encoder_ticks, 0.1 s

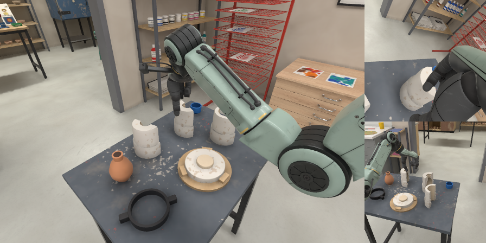R joints -5 16 104 -26 -92 39, 644 -32 1018, 0 0 -100, 74 -67 0, 30, tips 20 21 149, 20 88 150, 8 52 89, -14 48 80. Torso joints 778. Base. Camera 211 344 1364, 59 -55 -59, -68 -74 1
1996,2225,3232,1751,1001,2492,30,20,21,149,20,88,150,8,52,89,-14,48,80,778,0,0,2048

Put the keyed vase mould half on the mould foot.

1925,2275,3135,1687,975,2645,29,19,22,149,20,90,150,8,52,90,-14,48,80,778,0,0,2048
